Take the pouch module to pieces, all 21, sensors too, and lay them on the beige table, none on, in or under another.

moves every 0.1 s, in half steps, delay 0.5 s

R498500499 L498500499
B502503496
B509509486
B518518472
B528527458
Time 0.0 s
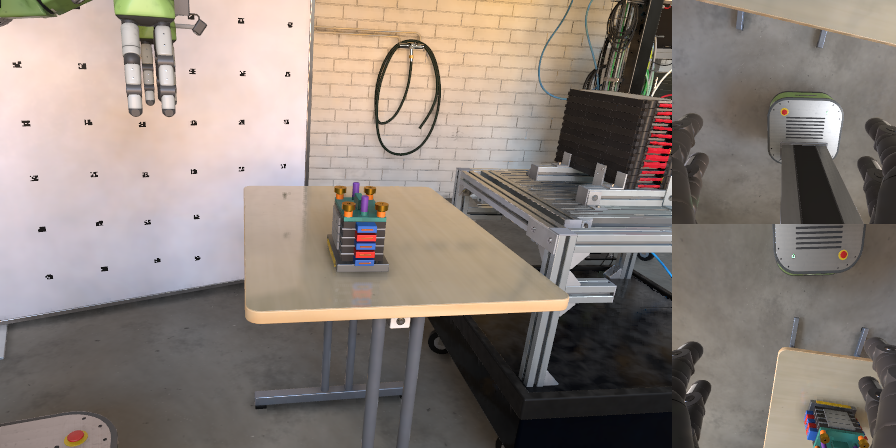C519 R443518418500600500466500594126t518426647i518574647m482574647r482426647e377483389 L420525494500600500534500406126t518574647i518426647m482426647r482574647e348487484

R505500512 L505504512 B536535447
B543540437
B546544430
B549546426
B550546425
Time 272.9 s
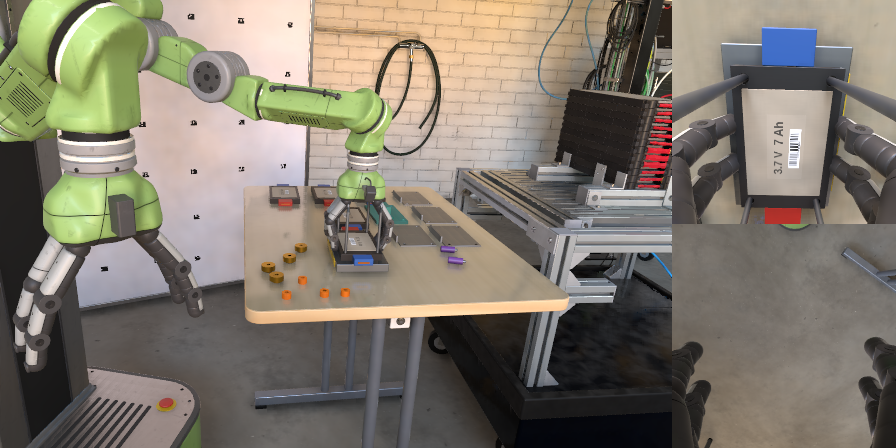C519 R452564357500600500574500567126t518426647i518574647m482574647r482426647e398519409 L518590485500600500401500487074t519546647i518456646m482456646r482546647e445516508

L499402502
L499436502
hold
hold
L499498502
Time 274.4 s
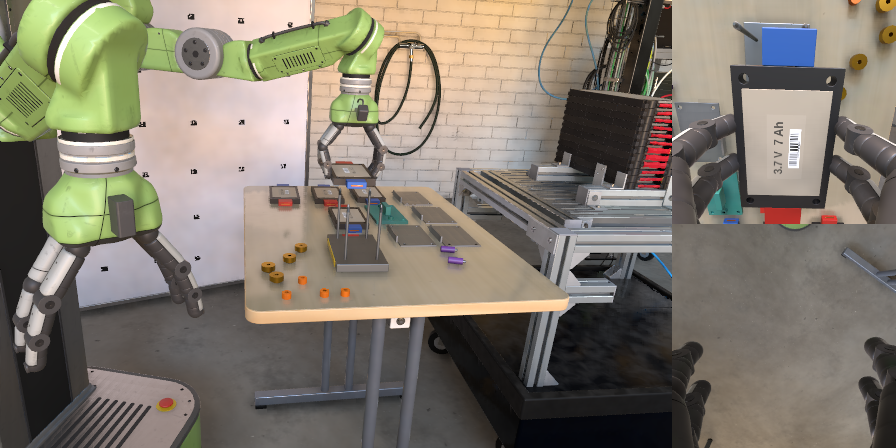C519 R452564357500600500574500568126t518426647i518574647m482574647r482426647e398519409 L511557498501600500401501487074t519546647i518456646m482456646r482546647e438506514

L459612552502496501500
L470624535
L478620526
L486592517
L494562508
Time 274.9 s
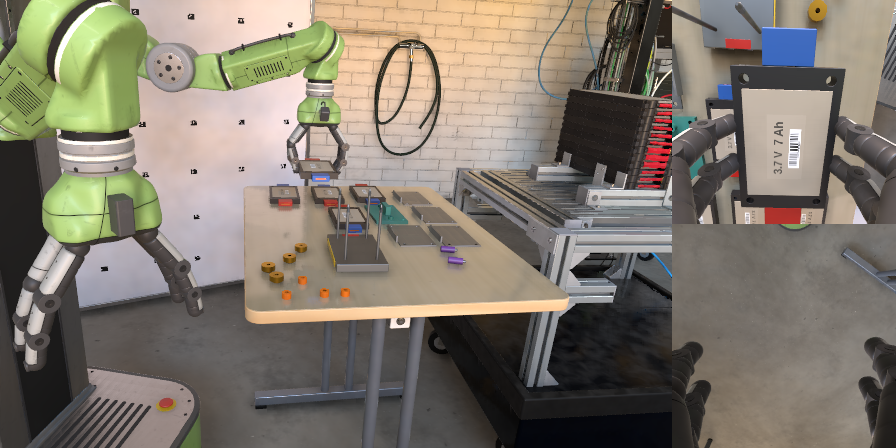C519 R452564357500600500574500567126t518426647i518574647m482574647r482426647e398519409 L494564525500600499401500485074t519546647i518456646m482456646r482546647e419514524

L497532503
L497518500
hold
hold
hold
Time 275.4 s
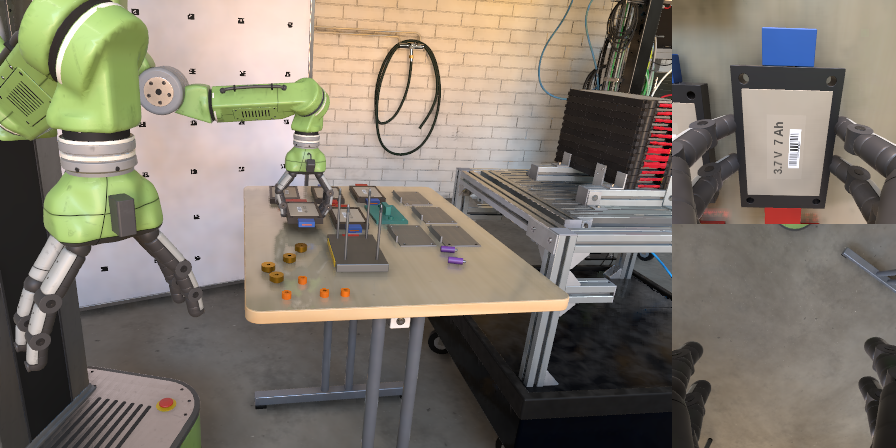C519 R452564357500600500574500567126t518426647i518574647m482574647r482426647e398519409 L488592532499600500401499483074t519546647i518456646m482456646r482546647e412526525

L499500502500498500500t500492500i500514499m500514499r500485499
Lt500499500i500500501m500500501r500500501
Lt500501500i500499500m500499500r500501500
L497498500t500501500i500498500m500498500r500501500
L499486502t500502500i500498500m500498500r500501500
L502464501t500503500i500498500m500498500r500502500
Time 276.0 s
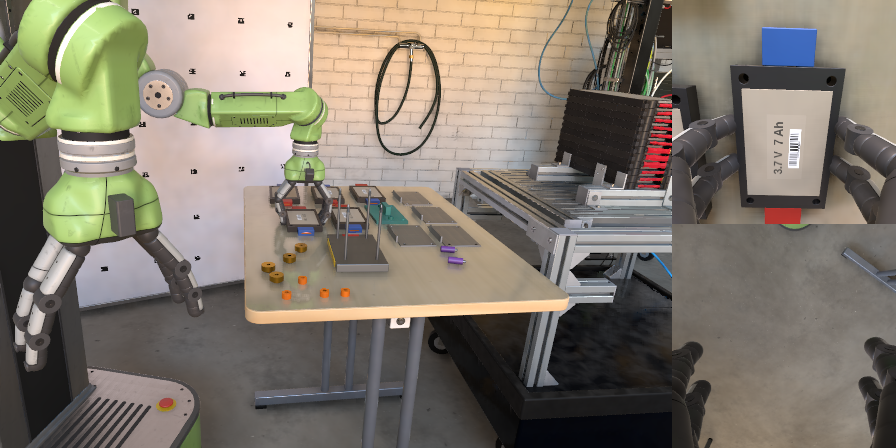C519 R452564357500600500574500567126t518426647i518574647m482574647r482426647e398519409 L488595532500600500401500483074t519546647i518456646m482456646r482546647e411527525

L510426501t500508500i500491500m500491500r500508500
L522394502t500509500i500489500m500489500r500510500
L541380503
L555388507500500500500
L543426505
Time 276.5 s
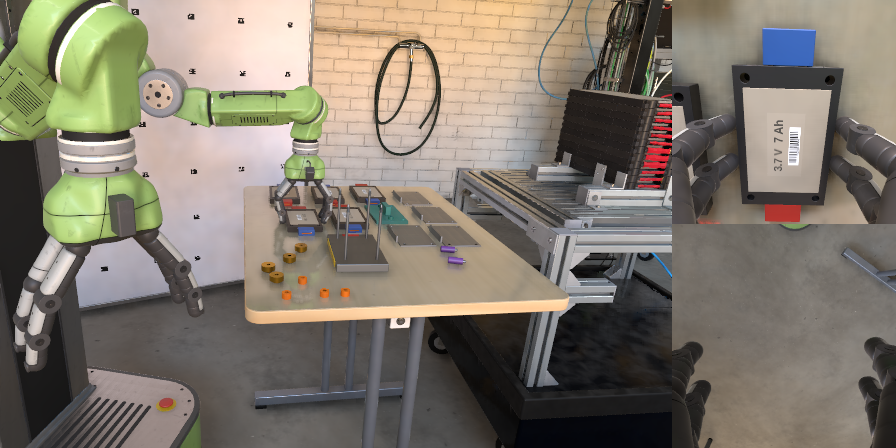C519 R452564357500600500574500567126t518426647i518574647m482574647r482426647e398519409 L488594533500600500402500483080t519549647i518453647m482453647r482549647e411527525

L516470503
L499496502
hold
hold
hold
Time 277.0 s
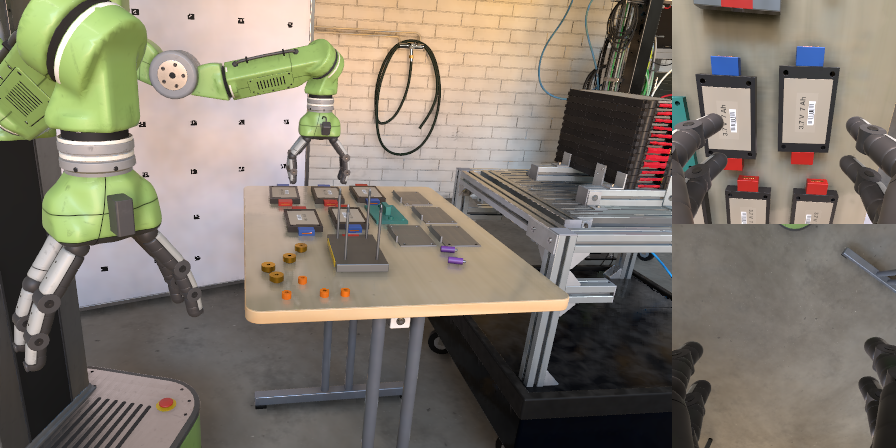C519 R452564357500600500574500567126t518426647i518574647m482574647r482426647e398519409 L497568533501600500402501483100t519558647i518442647m482442647r482558647e419517526

hold
hold
hold
hold
hold
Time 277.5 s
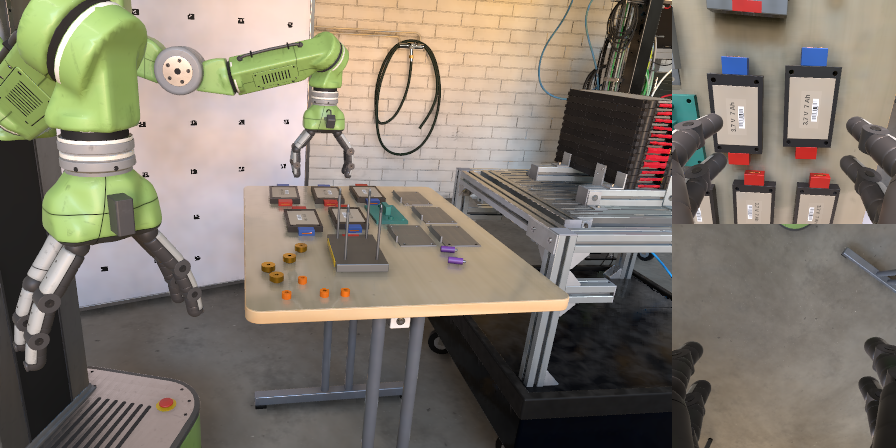C519 R452564357500600500574500567126t518426647i518574647m482574647r482426647e398519409 L498567534500600500402500482100t519558647i518442647m482442647r482558647e422515526

hold
hold
hold
hold
hold
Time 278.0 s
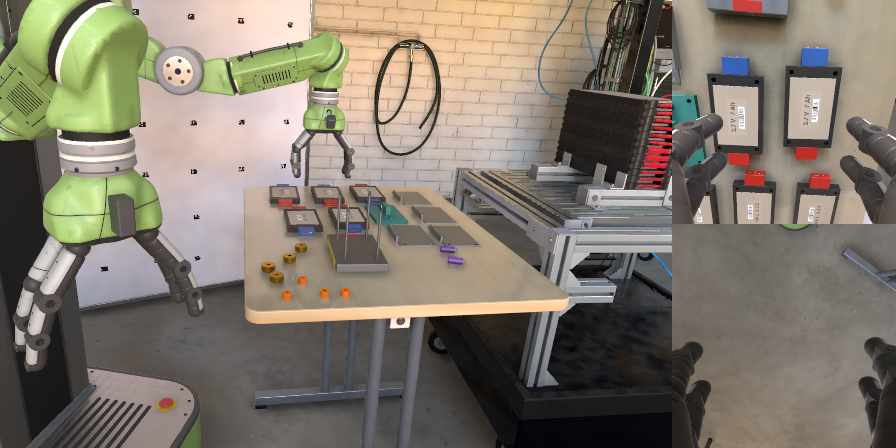C519 R452564357500600500574500567126t518426647i518574647m482574647r482426647e398519409 L498567534500600500402500482100t519558647i518442647m482442647r482558647e422515526

hold
hold
hold
hold
hold
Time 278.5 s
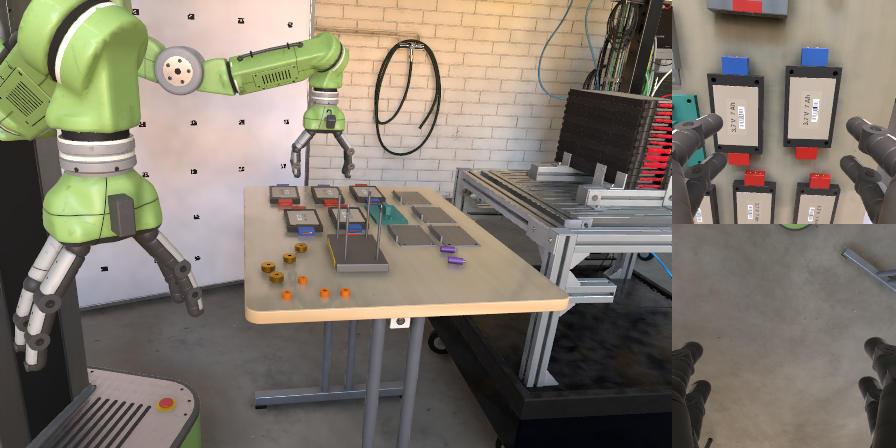C519 R452564357500600500574500567126t518426647i518574647m482574647r482426647e398519409 L498567534500600500402500482100t519558647i518442647m482442647r482558647e422515526

done
